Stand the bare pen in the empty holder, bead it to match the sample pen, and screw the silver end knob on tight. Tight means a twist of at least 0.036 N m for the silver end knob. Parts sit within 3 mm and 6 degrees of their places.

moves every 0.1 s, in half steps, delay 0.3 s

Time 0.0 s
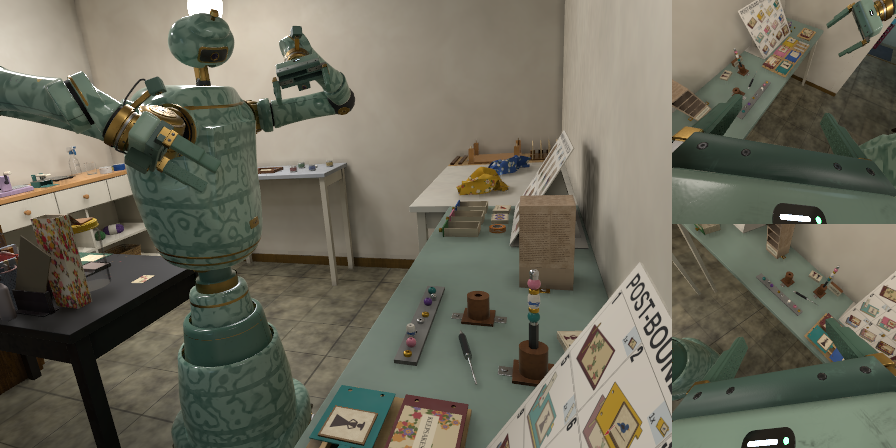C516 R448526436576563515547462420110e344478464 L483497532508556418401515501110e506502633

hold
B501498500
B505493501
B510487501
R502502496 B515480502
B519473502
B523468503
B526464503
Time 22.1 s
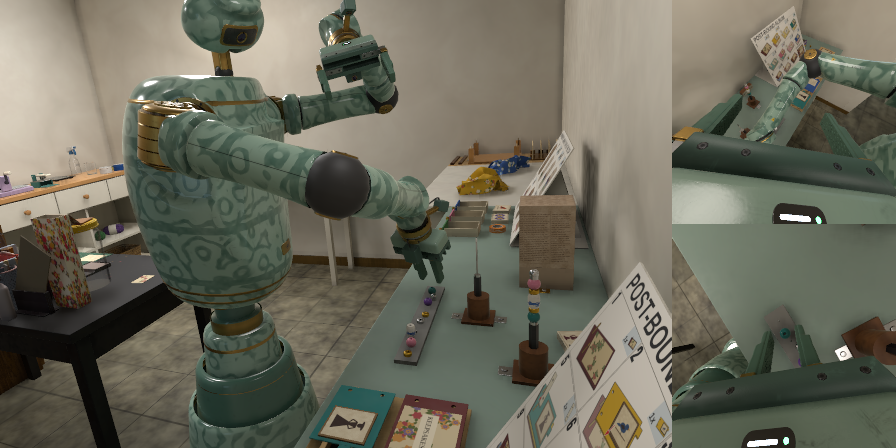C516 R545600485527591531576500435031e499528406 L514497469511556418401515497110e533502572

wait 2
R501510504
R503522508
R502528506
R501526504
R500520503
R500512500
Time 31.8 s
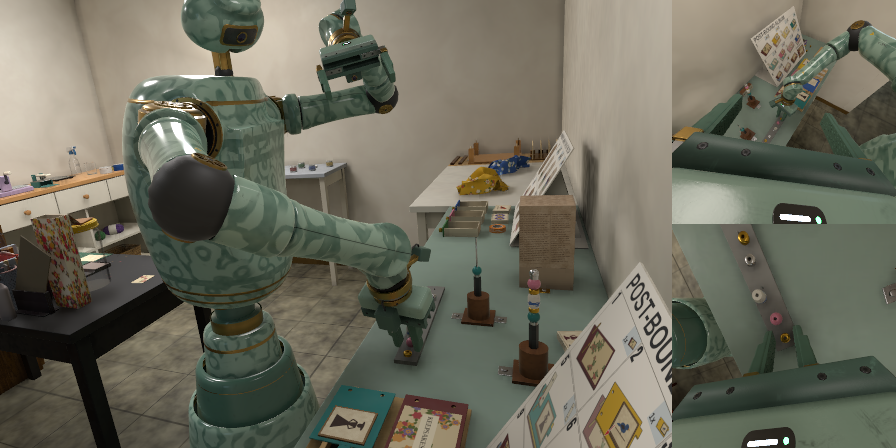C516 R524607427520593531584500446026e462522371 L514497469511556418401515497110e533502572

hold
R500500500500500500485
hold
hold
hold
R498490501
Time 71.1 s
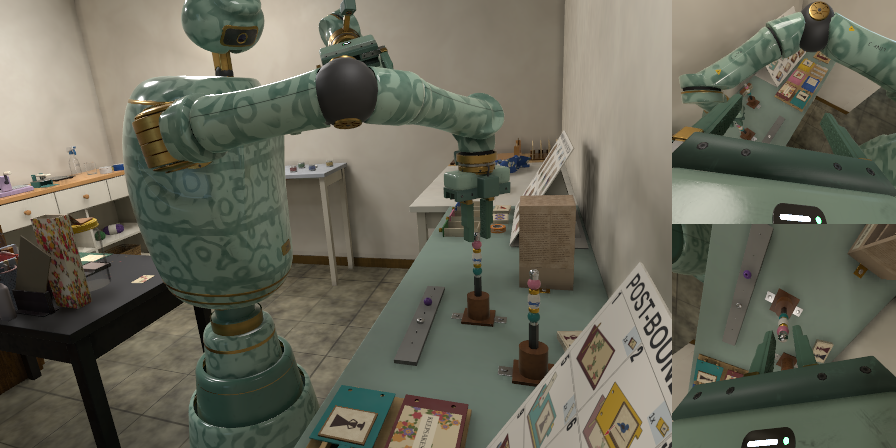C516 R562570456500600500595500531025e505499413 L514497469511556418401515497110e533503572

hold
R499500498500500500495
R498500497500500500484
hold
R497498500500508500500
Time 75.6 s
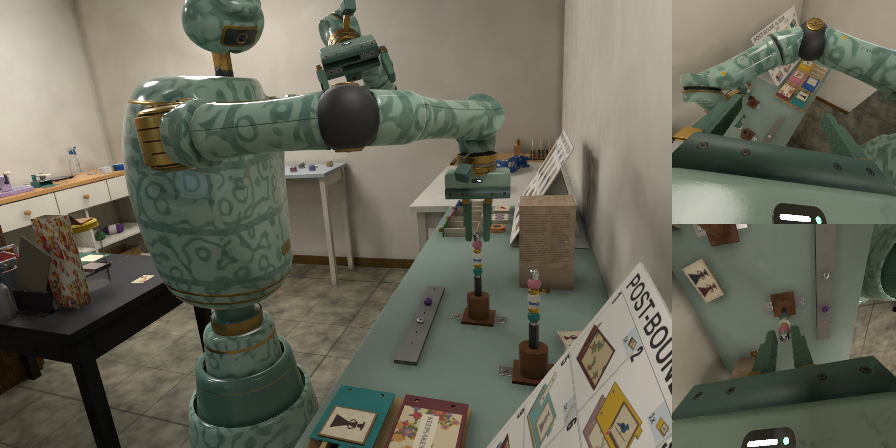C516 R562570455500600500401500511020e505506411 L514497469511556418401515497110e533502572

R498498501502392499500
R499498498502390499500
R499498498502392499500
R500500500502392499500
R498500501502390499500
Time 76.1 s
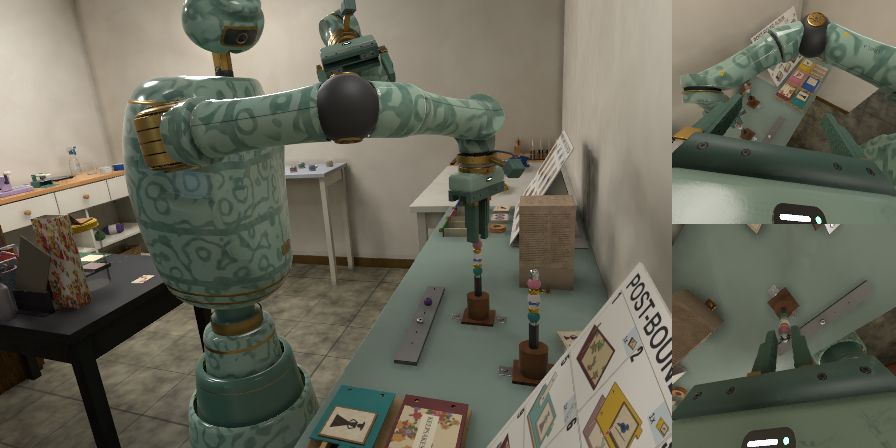C516 R562570455500600500440500420020e505503412 L514497469511556418401515497110e533502572

R498498501502390499500
R498498501503390500500
R500500500502392499500
R500500500502392499500
R498498501502390499500
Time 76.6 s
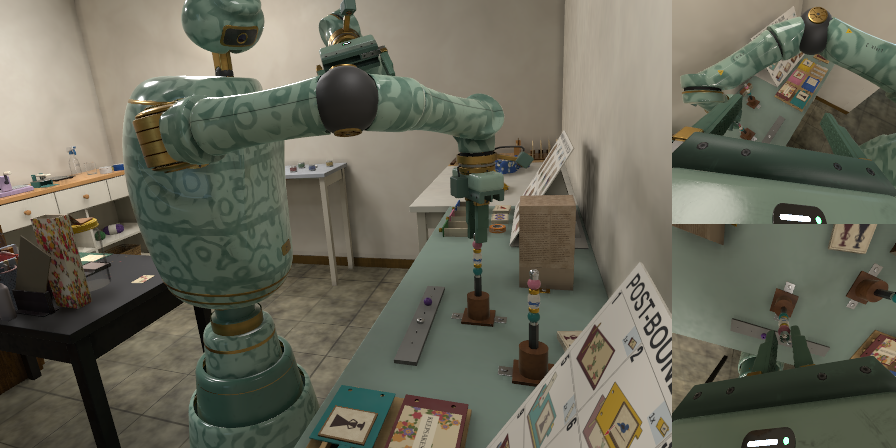C516 R562570455500600500538500407020e505501413 L514497469511556418401515497110e533502572

R498498501502390499500
R497498500502392499500
R499498498503392500500
R500500500503390500500
R500500500502390499500
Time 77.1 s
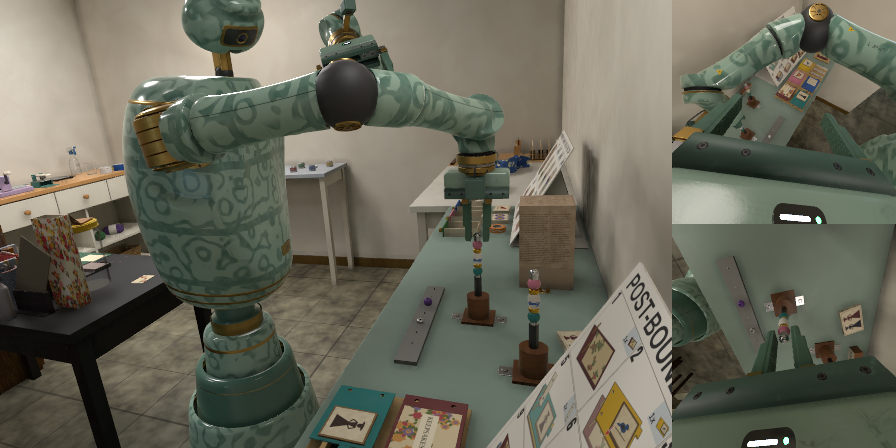C516 R562570455500600500599500484020e505499413 L514497469511556418401515497110e533502572

R500498500502392499500
R498498501502390499500
R498498501502390499500
R499498498502392499500
R499500498502398499500
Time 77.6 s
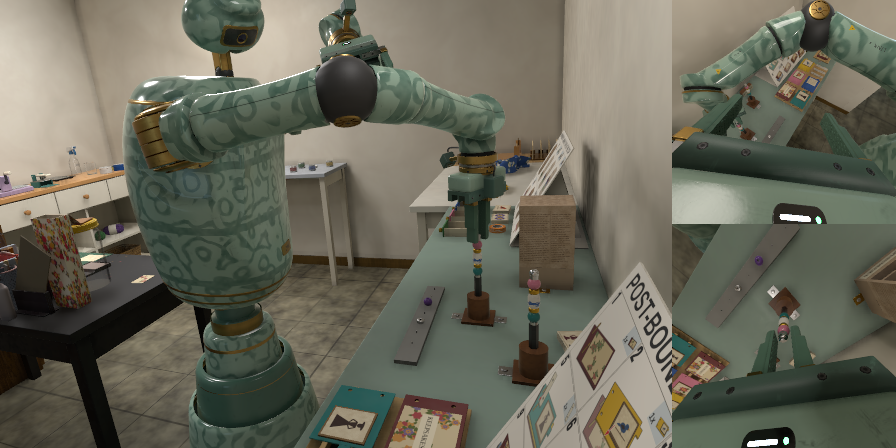C516 R562570455500600500564500576020e505498414 L514497469511556418401515497110e533502572

R498500501502436499500
hold
hold
R500498500498500501489
hold
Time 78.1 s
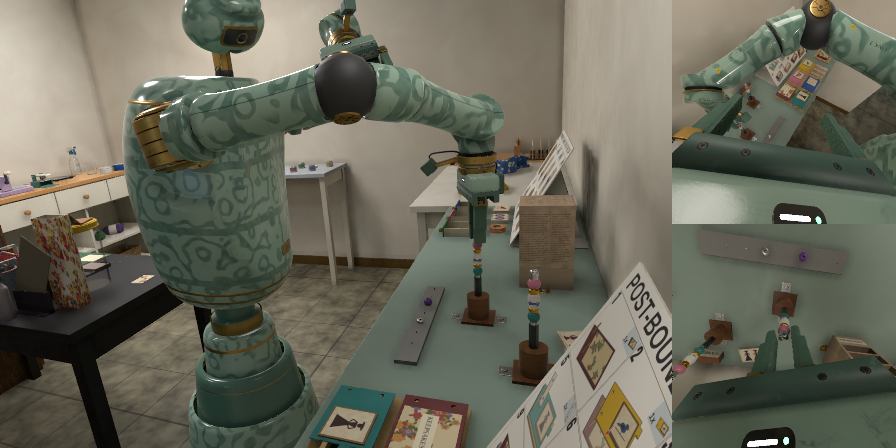C516 R562570455500600500500500600020e505497414 L514497469511556418401515497110e533503572

hold
hold
R497500500500508500500
R497500500500546500500
R500498500500588500500
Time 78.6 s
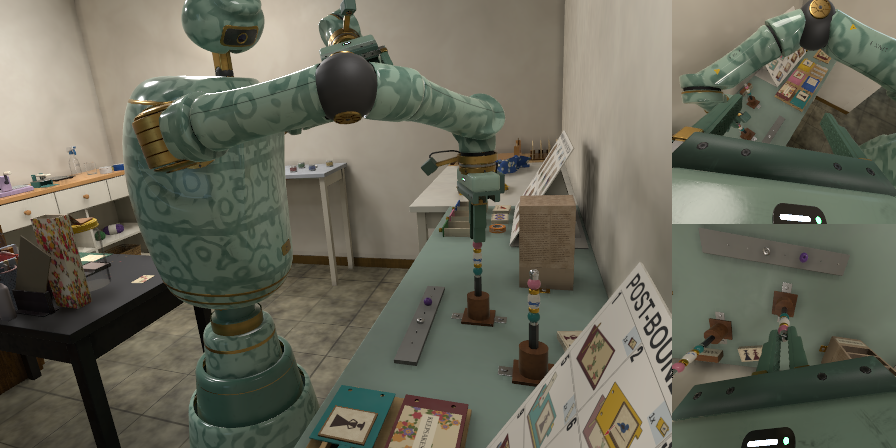C516 R562570455500600500500500600012e505497414 L514497469511556418401515497110e533502572

R500498500498608501500
R500500500498612501500
R497500500498610501500
R497498500498612501500
R500498500498610501500
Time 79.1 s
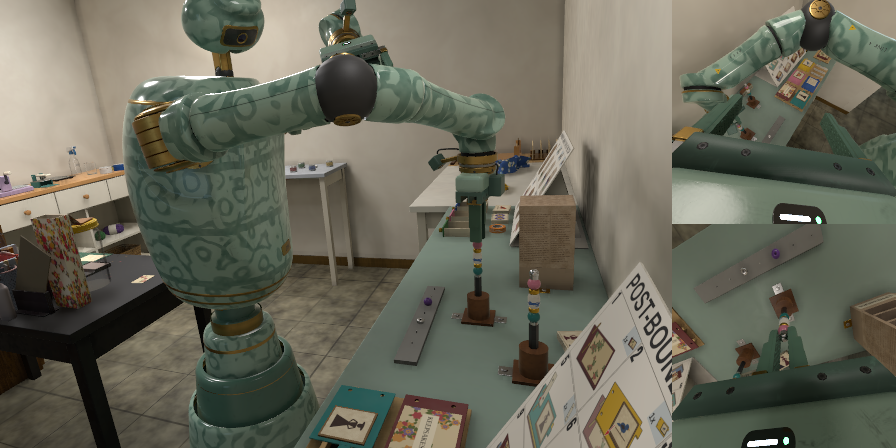C516 R562570455500600500569500573012e505498414 L514497469511556418401515497110e533502572

R500498500498608501500
R498498501498610501500
R498498501497610500500
R500498500497610500500
R500498500498610501500
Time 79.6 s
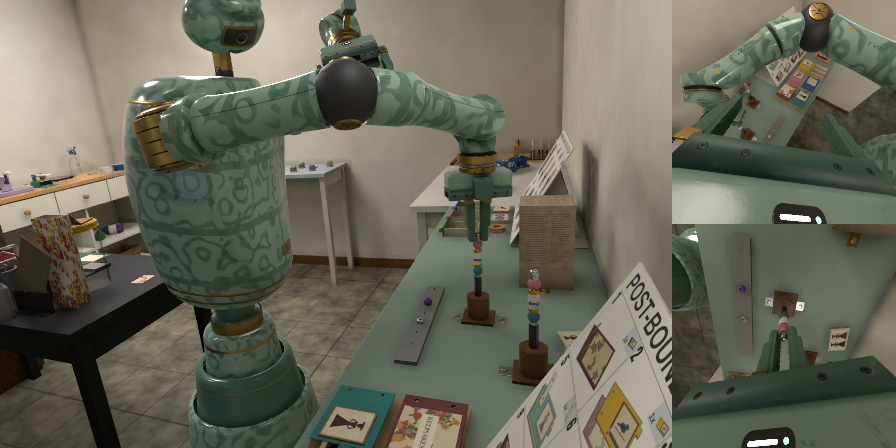C516 R562570455499600501597501477012e505499413 L514497469511556418401515497110e533502572

R500500500498612501500
R498500501498610501500
R497498500498610501500
R499498498498610501500
R500500500498610501500
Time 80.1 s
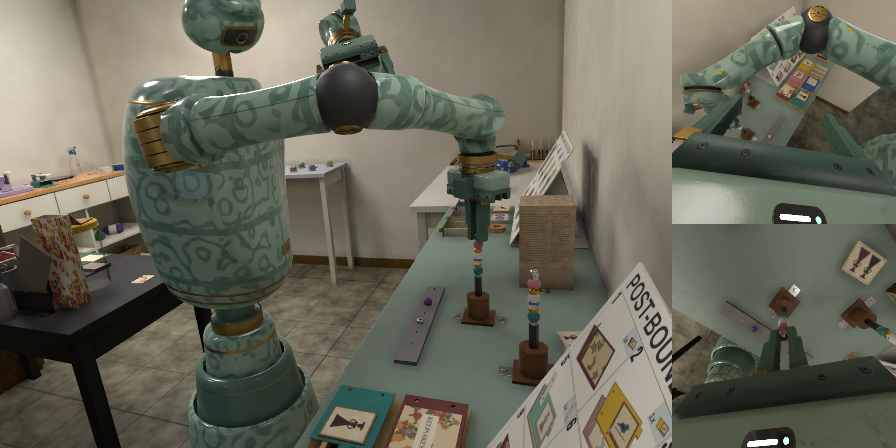C516 R562570455500600500529500404012e505501413 L514497469511556418401515497110e533502572

R500500500498610501500
R498498501497610502500
R497498500497610502500
R498498501498610501500
R499500498498612501500
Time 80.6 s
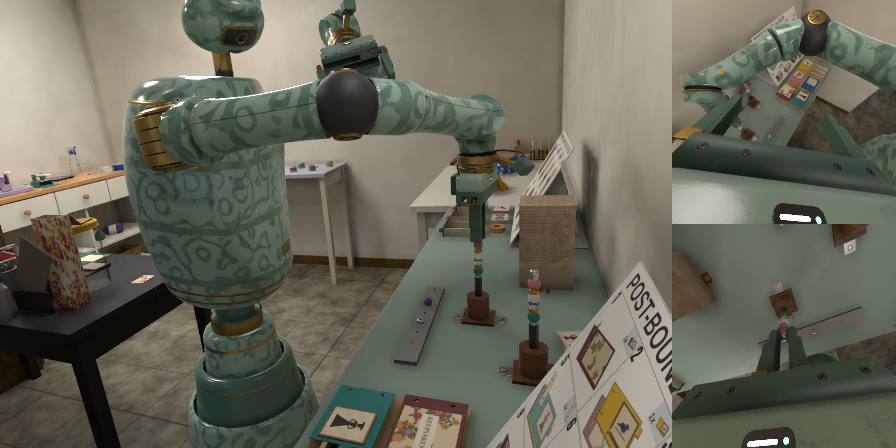C516 R562570455499600500432500426012e505503412 L514497469511556418401515497110e533503572

R500500500498610501500
R500498500497608500500
R498498501498610501500
R498498501498610501500
R498498501498612501500
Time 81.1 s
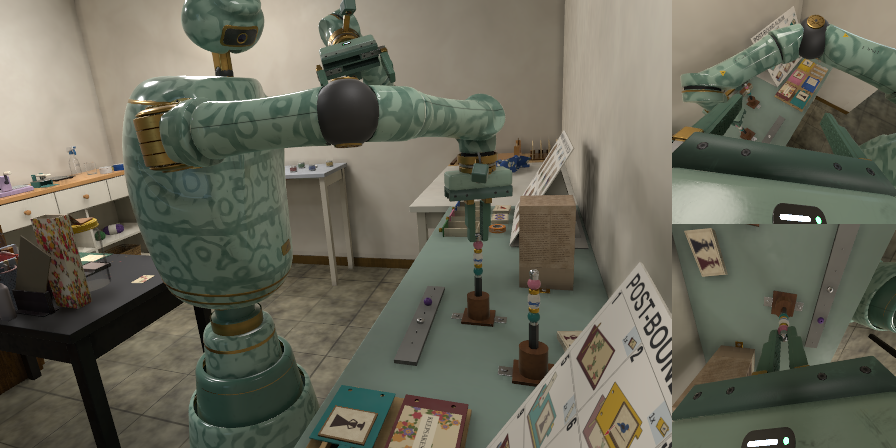C516 R562570455500600500402500521012e505506411 L514497469511556418401515497110e533503572

R498500501498602501500
R499500498498564501500
hold
hold
R498498501
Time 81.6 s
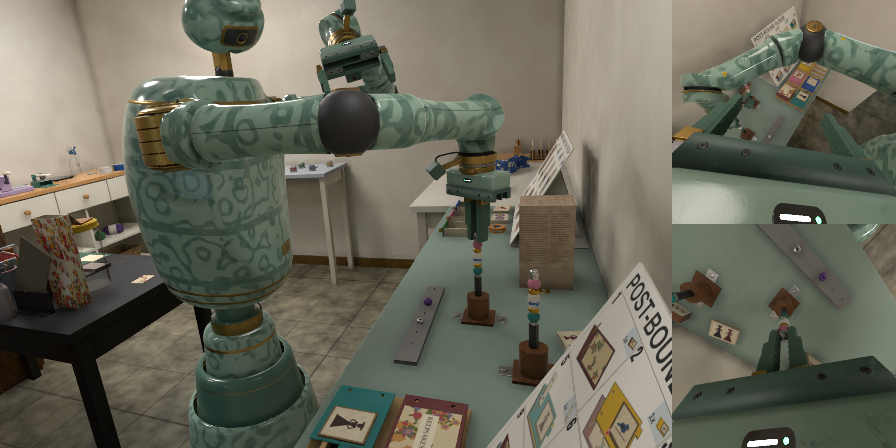C516 R562570455500600500456500590012e505509411 L514497469511556418401515497110e533502572

R498498501500500500508
hold
hold
hold
R500500500500492500500
R500500500502454499500
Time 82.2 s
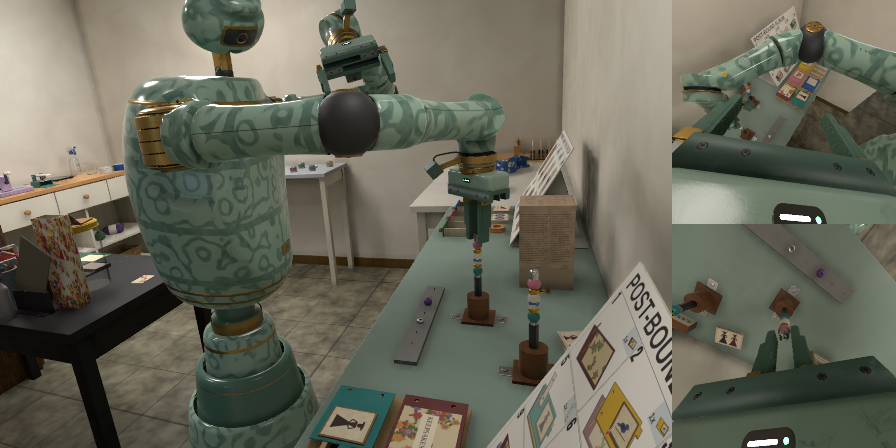C516 R562570455499600500457500590020e505509411 L514497469511556418401515497110e533502572

R498498501502412499500
R497498500502394499500
R498498501502390499500
R500500500502388499500
R500498500502390499500
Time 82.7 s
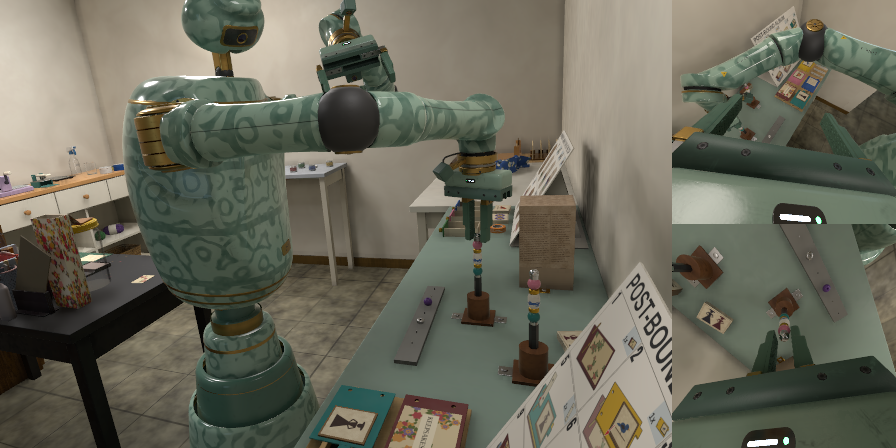C516 R562570455500600500417500555020e505507411 L514497469511556418401515497110e533502572

R498498501502390499500
R498498501502392499500
R499500498502392499500
R499500498502390499500
R500500500502390499500
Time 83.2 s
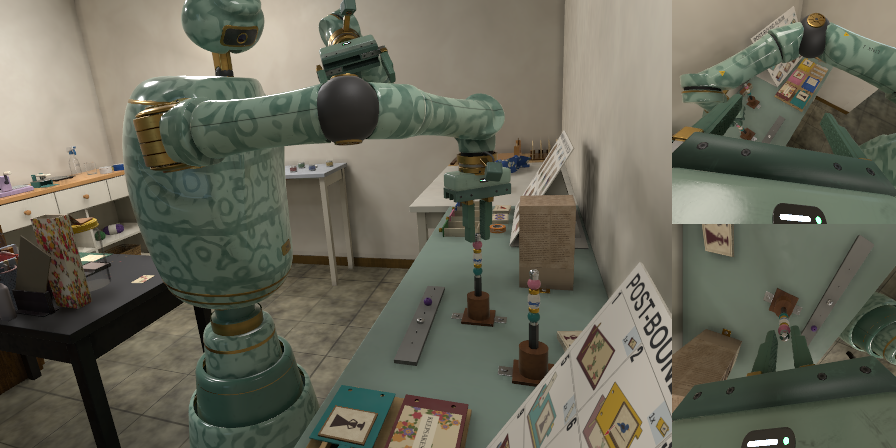C516 R562570455500600500411500455020e505504412 L514497469511556418401515497110e533503572

R498498501502390499500
R498498501502390499500
R498498501502390499500
R500498500502390499500
R500498500503390500500
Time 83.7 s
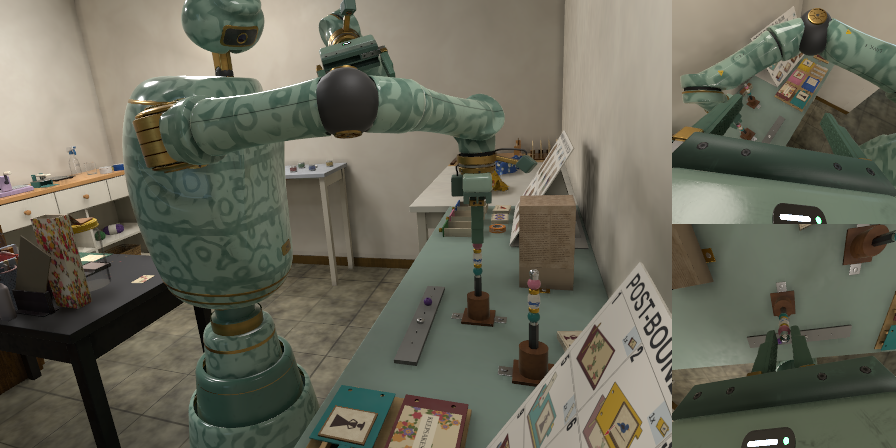C516 R562570455500600500493500400020e505501413 L514497469511556418401515497110e533502572

R500498500502388499500
R498500501502390499500
R497500500502390499500
R499498498502392499500
R500498500503390500500
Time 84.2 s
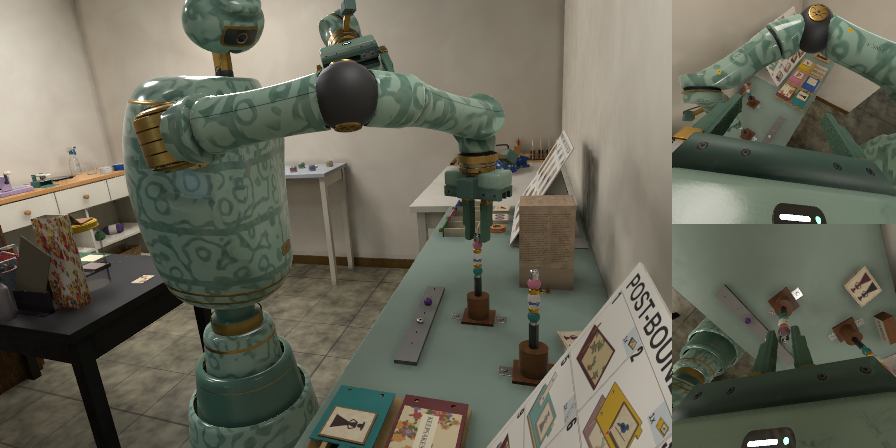C516 R562570455500600500583500444020e505499413 L514497469511556418401515497110e533502572

R498498501503390500500
R498498501502390499500
R500498500502392499500
R500500500502388499500
R499500498502390499500
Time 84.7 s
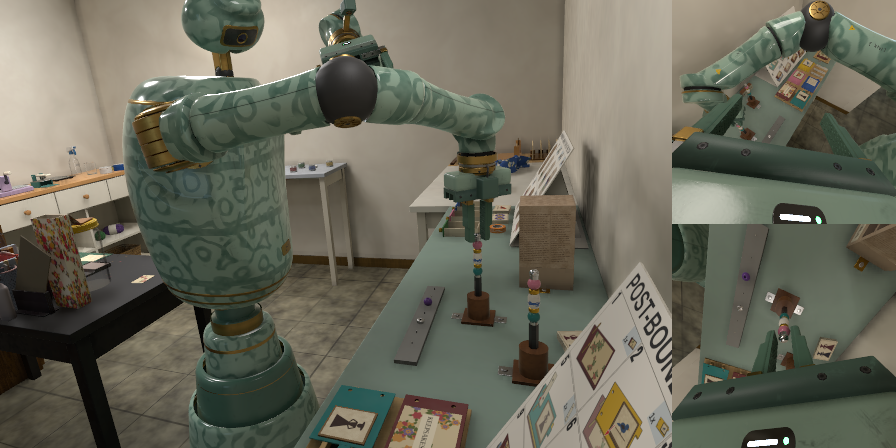C516 R562570455500600500590500543020e505498414 L514497469511556418401515497110e533503572

R497500500502390499500
R498498501502396499500
R498498501502436499500
R500498500500478500500
hold
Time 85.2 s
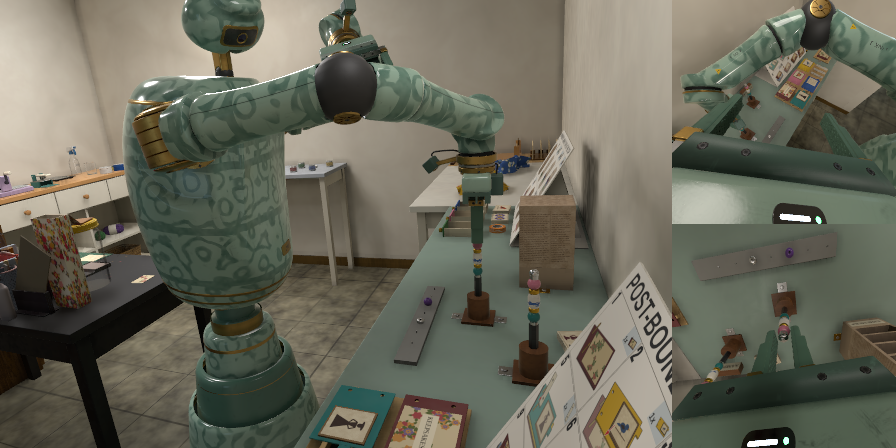C516 R562570455500600500511500599020e505497414 L514497469511556418401515497110e533503572

R498500501500500500489
R498500501
hold
hold
R499500498500508500500
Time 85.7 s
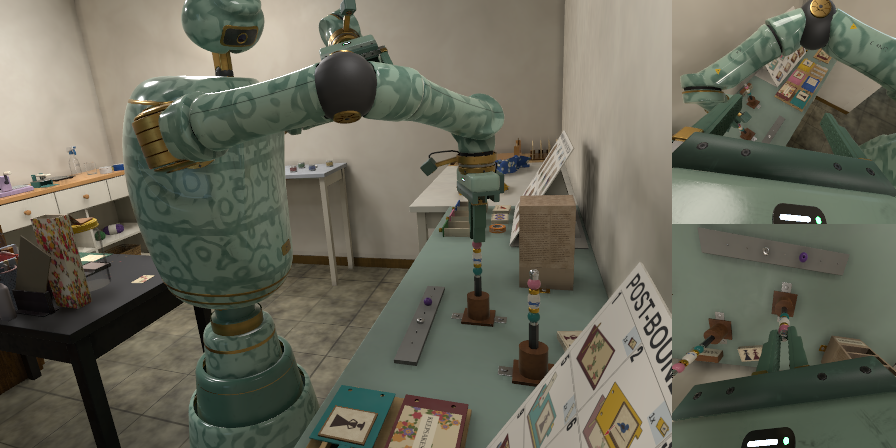C516 R562570455500600500500500600012e505497414 L514497469511556418401515497110e533502572

R499500498498546501500
R500500500498588501500
R498500501498608501500
R498500501498610501500
R498500501498608501500
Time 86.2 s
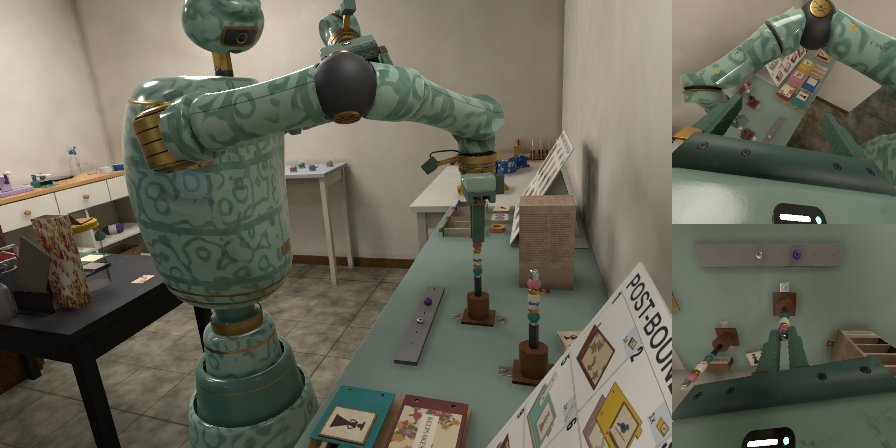C516 R562570455500600500534500594012e505497414 L514497469511556418401515497110e533503572

R500500500498610501500
R499500498498610501500
R499500498498610501500
R500498500498610501500
R500498500497610500500
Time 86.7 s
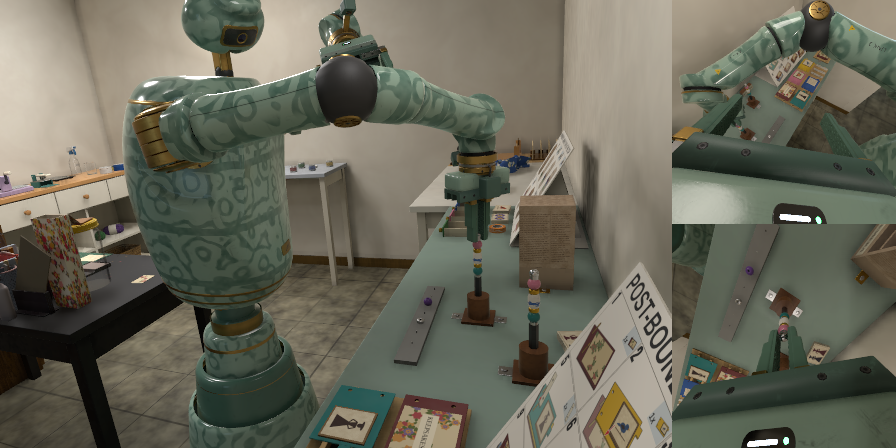C516 R562570455499600500598501518012e505498414 L514497469511556418401515497110e533502572

R498500501497610500500
R498500501498610501500
R498498501498610501500
R500498500498608501500
R500498500498610501500
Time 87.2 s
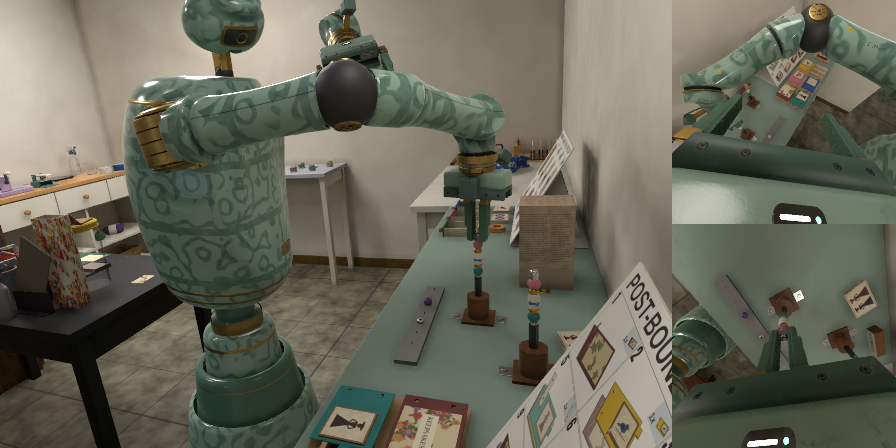C516 R562570455500600500565500424012e505500413 L514497469511556418401515497110e533502572

R500498500498610501500
R499498498497610500500
R497500500496610501500
R498500501498610501500
R498500501498610501500
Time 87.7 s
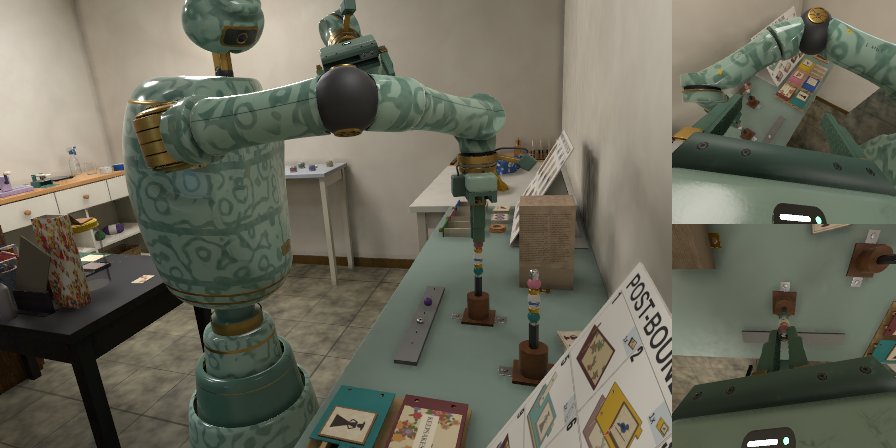C516 R562570455500600500468500405012e505502412 L514497469511556418401515497110e533502572

R499498498498612501500
R500498500498610501500
R500500500498610501500
R498500501498608501500
R497498500498612501500
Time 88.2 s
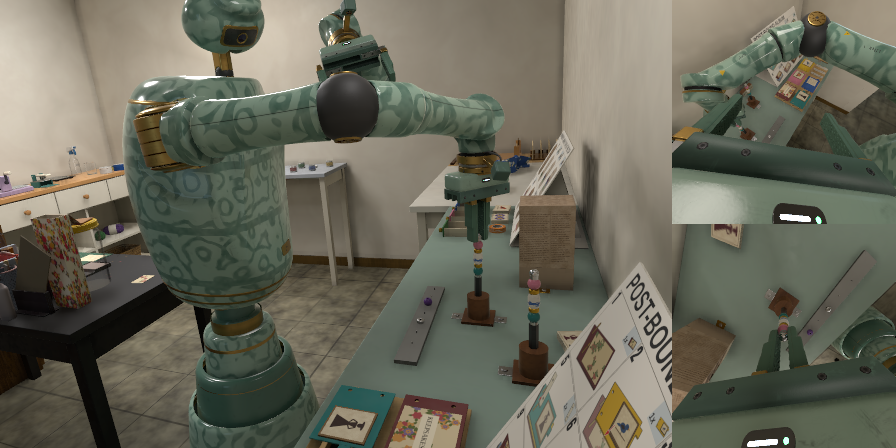C516 R562570455500600500402500480012e505504412 L514497469511556418401515497110e533502572

R498498501498610501500
R500498500498608501500
R500498500498602501500
R500500500500564500500
R498500501500524500500
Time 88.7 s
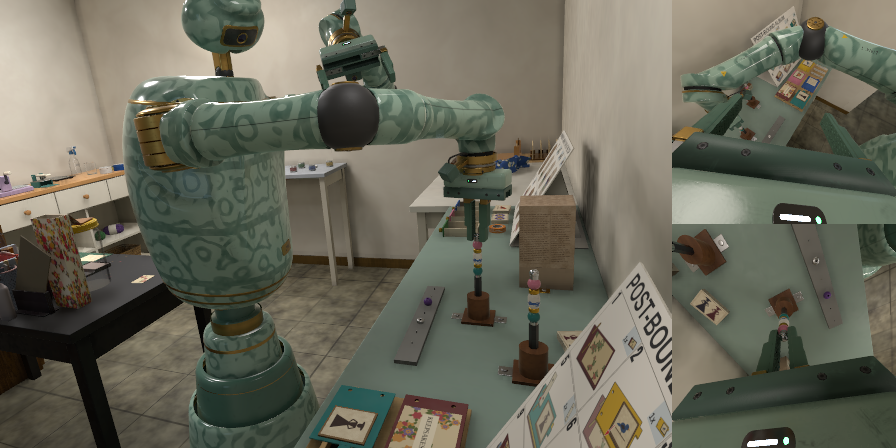C516 R562570455500600500433500574012e505507411 L514497469511556418401515497110e533502572

hold
hold
R500498500500498500515
R499498498500498500508
R497498500500492500500
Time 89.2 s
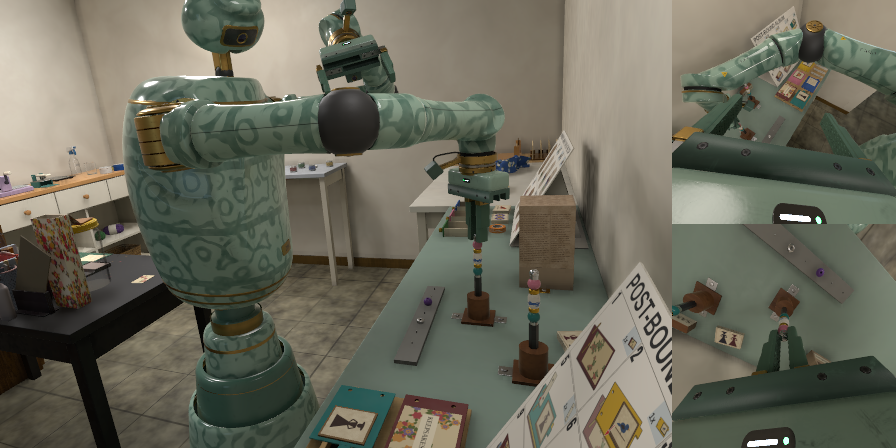C516 R562570455500600500457500590012e505508411 L514497469511556418401515497110e533502572

R498500501500458500500
R498500501502418499500
R500498500502400499500
R500498500502396499500
R498498501502396499500
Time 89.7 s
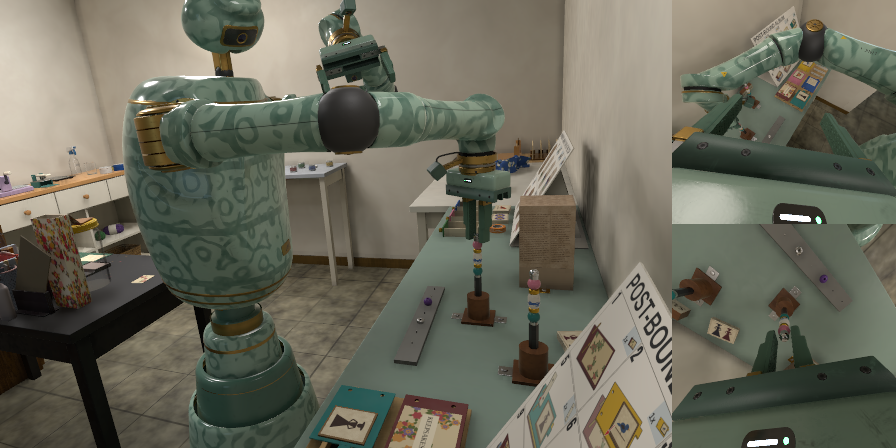C516 R562570455500600500431500572020e505507411 L514497469511556418401515497110e533503572

R498498501502396499500
R500500500502398499500
R500500500502398499500
R499498498502396499500
R497498500502396499500
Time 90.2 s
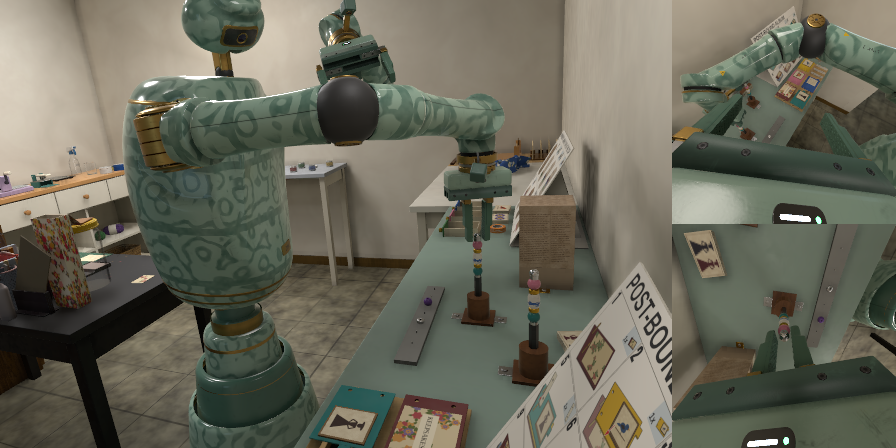C516 R562570455500600500401500484020e505504412 L514497469511556418401515497110e533502572

R498500501502398499500
R500498500502398499500
R500498500502396499500
R498498501502398499500
R498500501502398499500
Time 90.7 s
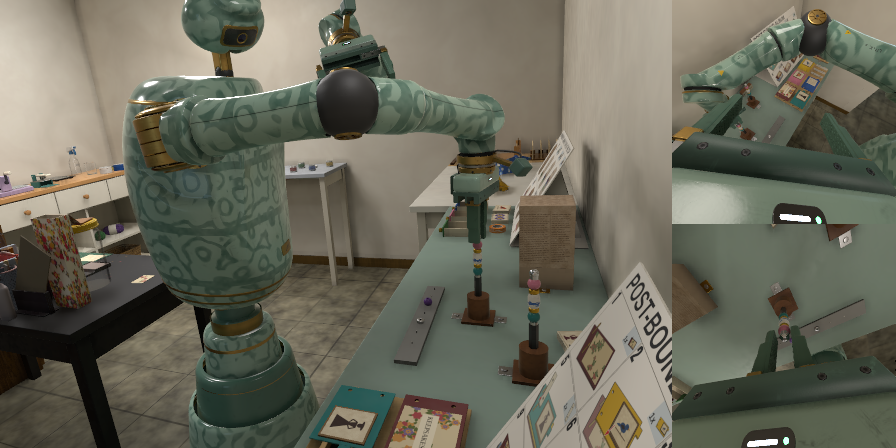C516 R562570455500600500459500409020e505502412 L514497469511556418401515497110e533503572

R498500501502396499500
R500498500502396499500
R500498500502396499500
R500498500502398499500
R497498500502398499500
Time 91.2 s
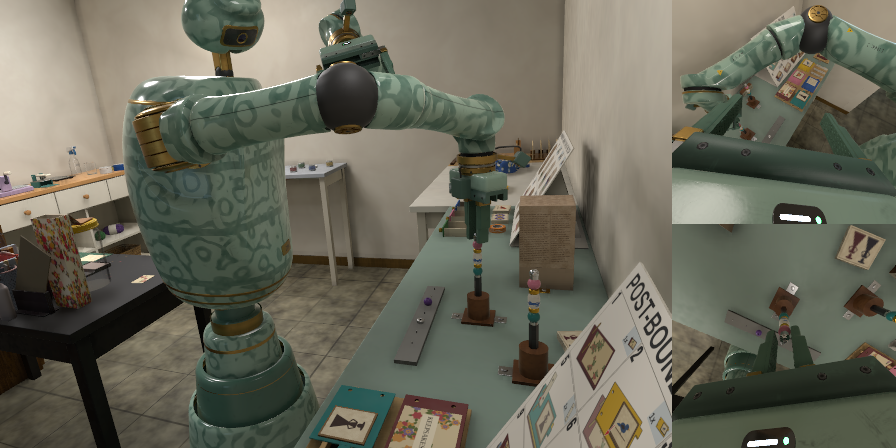C516 R562570455500600500552500415020e505500413 L514497469511556418401515497110e533503572

R497500500503398500500
R500500500503398500500
R500498500502398499500
R498498501502396499500
R498498501502398499500
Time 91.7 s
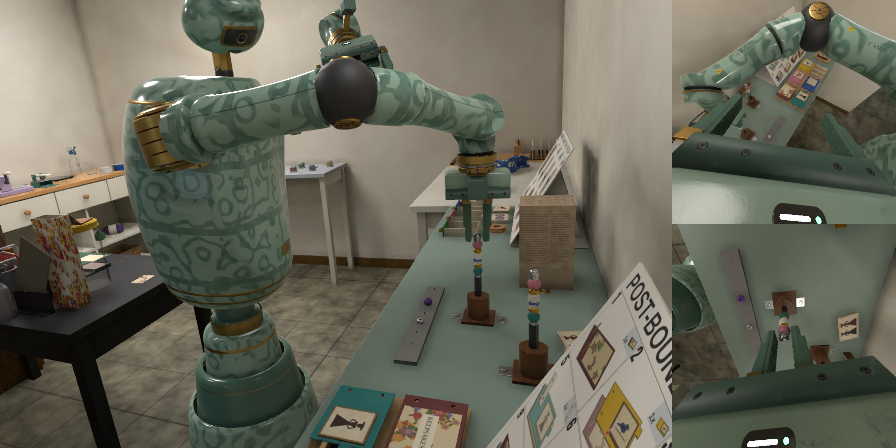C516 R562570455499600500600501494020e505499414 L514497469511556418401515497110e533503572

R500498500502398499500
R499500498502396499500
R499500498502396499500
R498498501502396499500
R498498501502404499500
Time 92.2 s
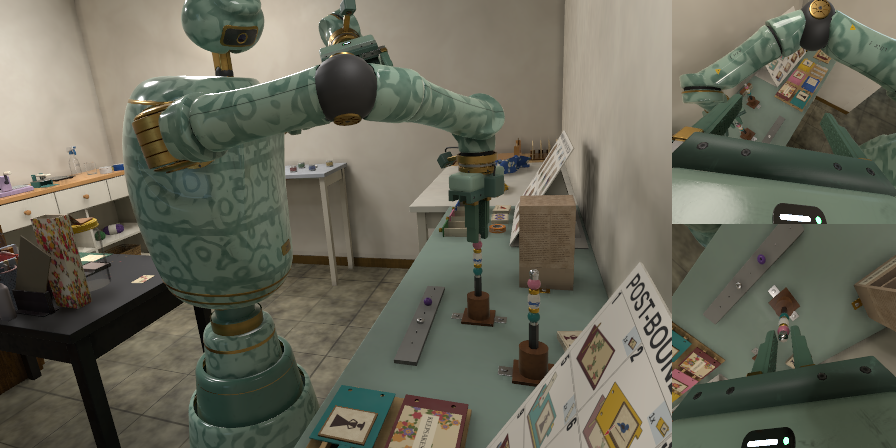C516 R562570455500600500561500579020e505497414 L514497469511556418401515497110e533502572

R498500501500440500500
hold
R500498500500498500500
R500498500500500500489
hold
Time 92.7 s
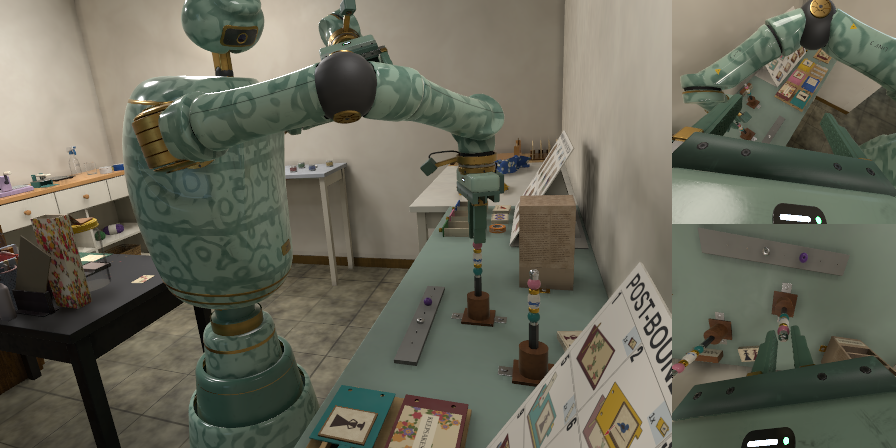C516 R562570455500600500499500600020e505497414 L514497469511556418401515497110e533503572

hold
hold
R497500500500508500500
R497500500500548500500
R500500500498588501500
R500500500498606501500
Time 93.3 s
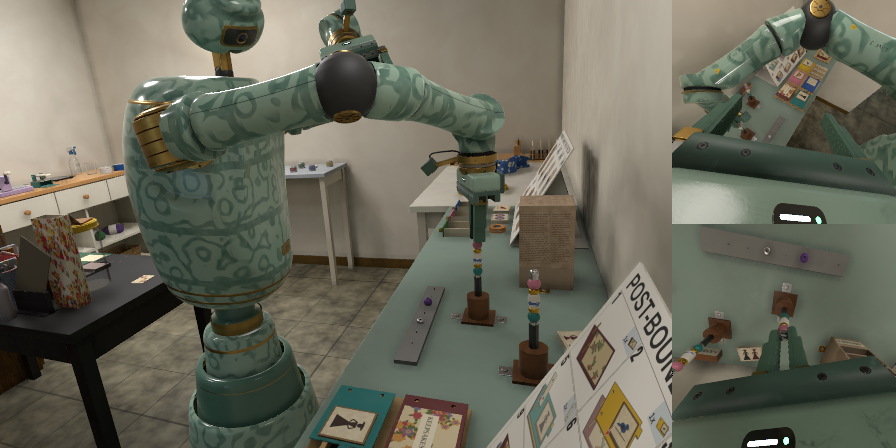C516 R562570455500600500500500600012e505497414 L514497469511556418401515497110e533502572

R498498501498610501500
R498498501498610501500
R500500500498610501500
R499500498498612501500
R499498498498612501500
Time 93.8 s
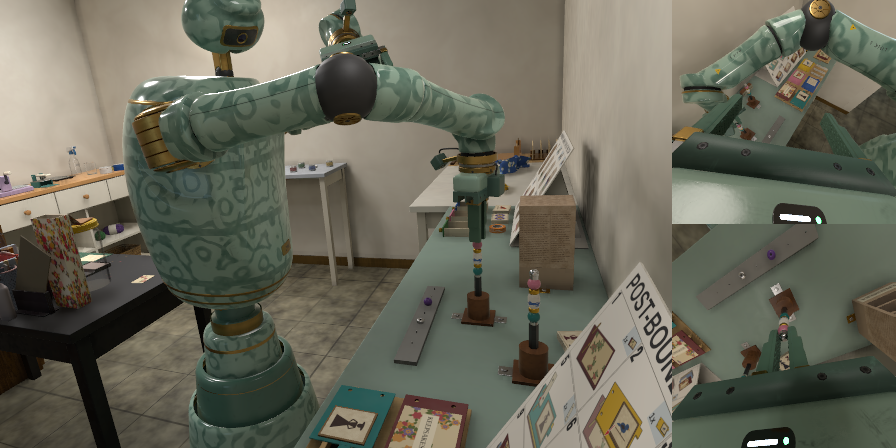C516 R562570455500600500575500566012e505498414 L514497469511556418401515497110e533503572

R498498501497610500500
R498498501497610500500
R500498500498610501500
R500498500498608501500
R498500501498610501500
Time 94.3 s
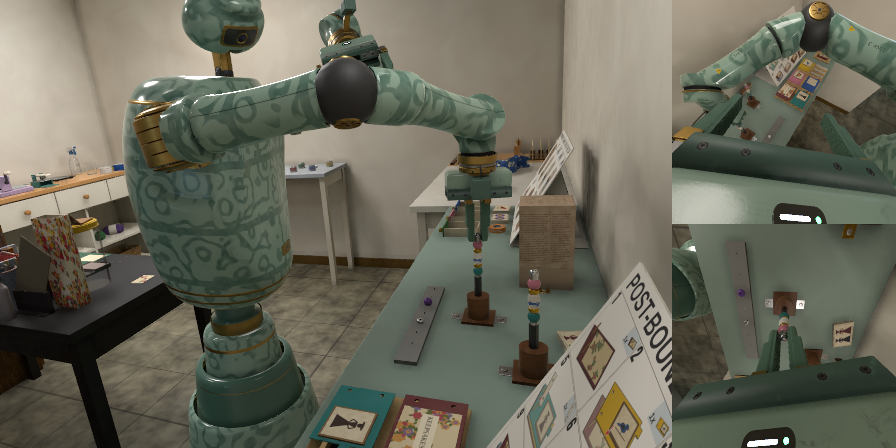C516 R562570455500600500595500468012e505499413 L514497469511556418401515497110e533503572

R498500501497610500500
R500498500498610501500
R500498500498610501500
R500498500498612501500
R498500501497612502500
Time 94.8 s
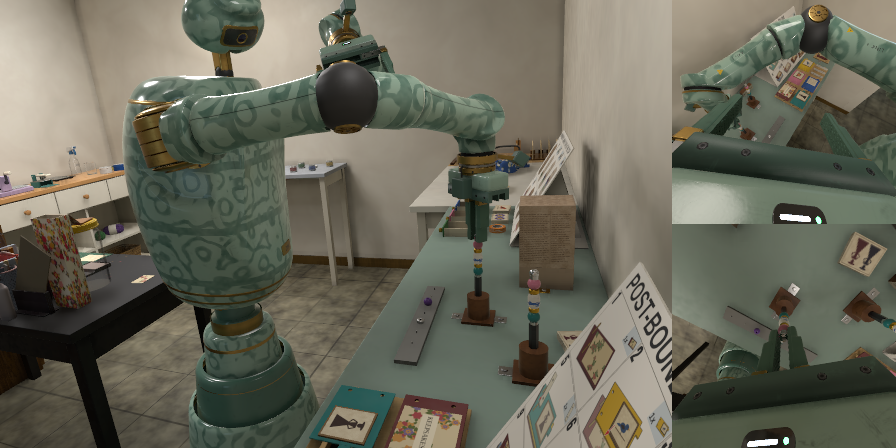C516 R562570456500600500521500402012e505501413 L514497469511556418401515497110e533502572

R498500501497608502500
R497498500498608501500
R499498498498610501500
R500498500498610501500
R498500501498610501500
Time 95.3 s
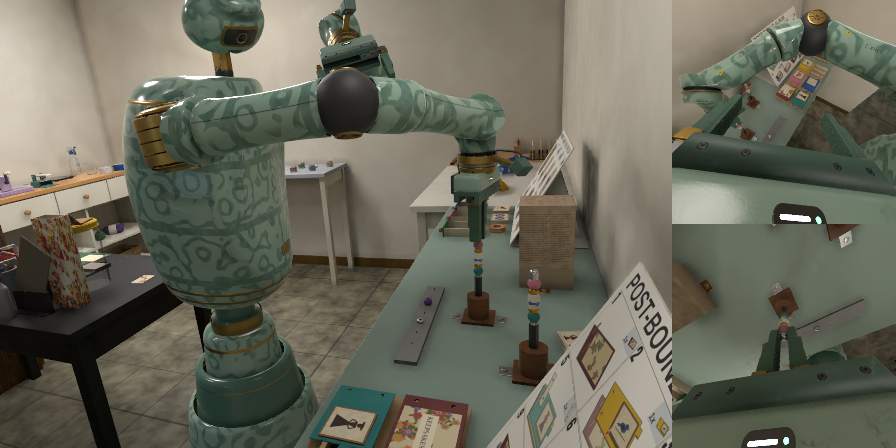C516 R562570456499600500426500433012e505503412 L514497469511556418401515497110e533502572

R498500501498610501500
R498498501498610501500
R498498501498610501500
R498498501498610501500
R500500500498602501500
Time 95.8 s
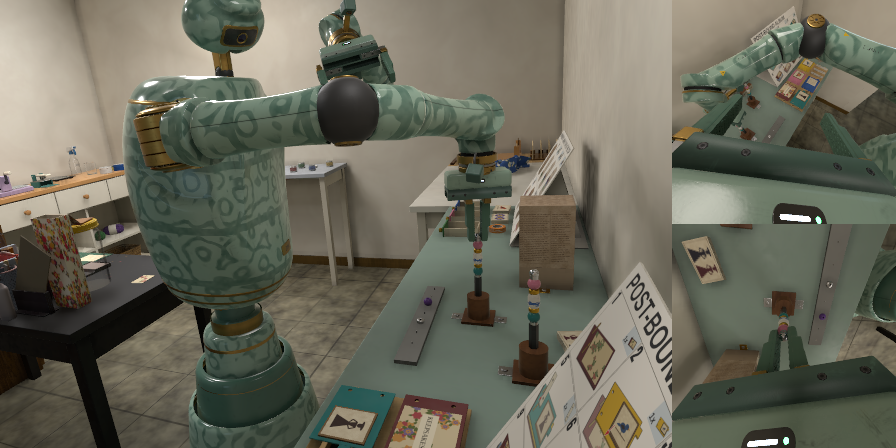C516 R562570456500600500405500530012e505506411 L514497469511556418401515497110e533503572

R499500498498564501500
hold
hold
R498498501
R498498501500500500514
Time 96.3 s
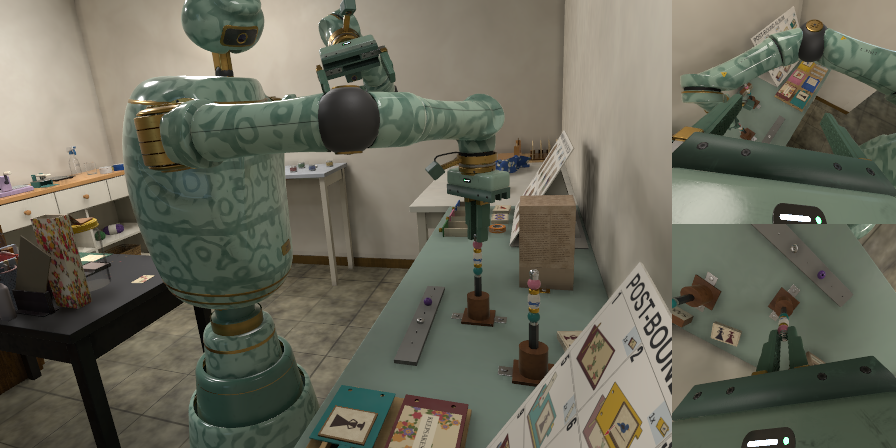C516 R562570456500600500456500590012e505508411 L514497469511556418401515497110e533502572

R498498501500500500508
hold
hold
R500500500500492500500
R500500500500454500500
